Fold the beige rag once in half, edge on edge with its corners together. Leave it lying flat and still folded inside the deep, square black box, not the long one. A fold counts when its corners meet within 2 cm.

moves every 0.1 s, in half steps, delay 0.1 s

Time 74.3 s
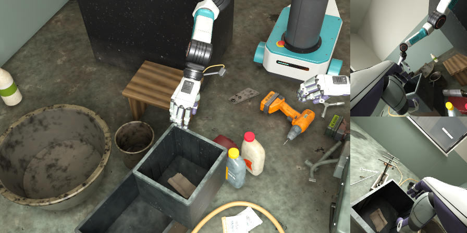C551 R493758457493599486458484411065t515507622i521587623m504587623r488588620l472588605e519719567 L590750469447585507584553489050t515485622i521420623m504420623r487420620l472418606e690734517

hold
hold
hold
hold
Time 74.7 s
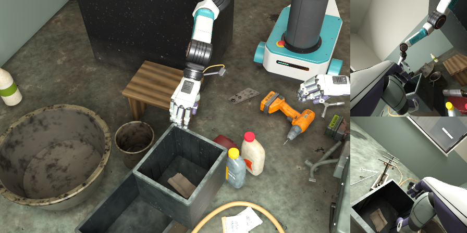C551 R493758457493599486458484411065t515507622i521587623m504587623r488588620l472588605e519719567 L590750469447585507584553489050t515485622i521420623m504420623r487420620l472418606e690734517

done
